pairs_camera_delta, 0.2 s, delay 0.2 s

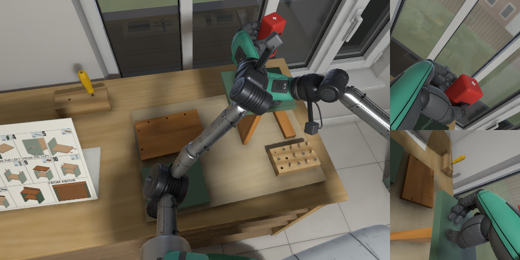R 183 -83 779, -11 14 98, -97 -24 -7, 15, tips 15 32 125, 24 62 125, 6 62 125, -10 40 66, -21 39 59. L 173 -228 636, 70 -45 55, 69 65 -34, 38, tips 18 -20 125, 22 -72 126, 3 -73 125, -13 -75 121, -27 -69 109. Base. Camera 880, 1 -50 -87

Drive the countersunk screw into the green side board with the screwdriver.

R: position x=+0 y=+3 z=+4 rotation rx=-0.4 ry=+0.0 rz=+0.1 grip=+5 thumb thumb_x=+5 thumb_y=-5 thumb_z=+0 index index_x=+0 index_y=+0 index_z=+0 middle middle_x=+0 middle_y=+0 middle_z=+1 ring ring_x=+0 ring_y=+0 ring_z=+0 little little_x=+0 little_y=+0 little_z=+0 | L: position x=+1 y=+6 z=+3 grip=-15 thumb thumb_x=+2 thumb_y=-16 thumb_z=-3 index index_x=+0 index_y=+9 index_z=-2 middle middle_x=+0 middle_y=+6 middle_z=-2 ring ring_x=+0 ring_y=+0 ring_z=+0 little little_x=+0 little_y=+0 little_z=+0 | base forward=+0 left=+0 turn_left=+0.0
